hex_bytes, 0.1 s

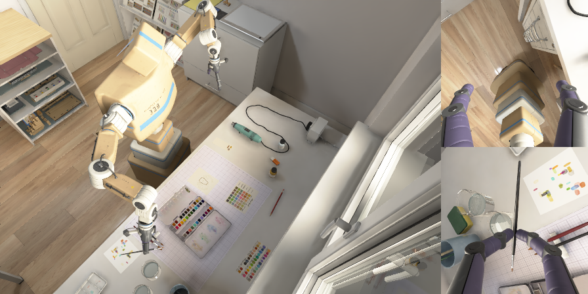R -294 1281 306, -14 89 -43, -33 37 87, 2, tips 0 -9 146, 0 9 146. L -9 1230 1291, 0 100 0, 45 0 -89, 126, tips 0 75 146, 0 -74 147. Base. Camera 1406, 2 84 55, 100 -2 0

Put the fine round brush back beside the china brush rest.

7E18767F37AB7CD8CFFFF800800800800800800800800800800800800000800800800800800800800800800
